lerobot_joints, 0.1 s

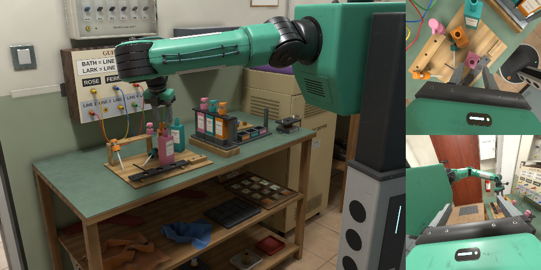R joints 32 22 -3 129 -61 84 -27, 381 -101 519, -27 96 -7, 96 27 4, 110. L joints 38 85 -51 109 -92 65 -22, 496 488 207, 19 -18 -96, -68 -73 0, 46. Torso joints 751. Base. Camera -809 821 594, 88 -33 -32, -36 -93 -2
{"right_j1.pos": 32.5, "right_j2.pos": 22.0, "right_j3.pos": -3.0, "right_j4.pos": 129.1, "right_j5.pos": -61.3, "right_j6.pos": 83.9, "right_j7.pos": -26.9, "right_grip.pos": 100, "left_j1.pos": 38.0, "left_j2.pos": 85.1, "left_j3.pos": -50.6, "left_j4.pos": 108.7, "left_j5.pos": -92.0, "left_j6.pos": 65.0, "left_j7.pos": -22.0, "left_grip.pos": 41, "t1.pos": 751.2, "forward.pos": 0.0, "left.pos": 0.0, "turn_left.pos": 0.0}

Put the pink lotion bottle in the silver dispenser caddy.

{"right_j1.pos": 32.5, "right_j2.pos": 22.0, "right_j3.pos": -3.1, "right_j4.pos": 129.0, "right_j5.pos": -61.3, "right_j6.pos": 83.9, "right_j7.pos": -26.9, "right_grip.pos": 100, "left_j1.pos": 36.8, "left_j2.pos": 83.5, "left_j3.pos": -51.4, "left_j4.pos": 107.0, "left_j5.pos": -93.5, "left_j6.pos": 63.5, "left_j7.pos": -22.4, "left_grip.pos": 41, "t1.pos": 751.1, "forward.pos": 0.0, "left.pos": 0.1, "turn_left.pos": 0.0}
